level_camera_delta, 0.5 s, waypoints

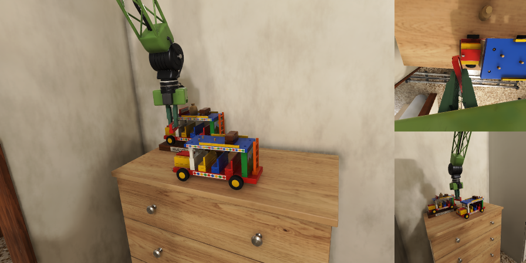R -101 213 838, -1 100 1, 98 1 -19, 9. Base. Camera 391, -2 27 96, 100 8 0

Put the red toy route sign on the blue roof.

R589510467499529499491
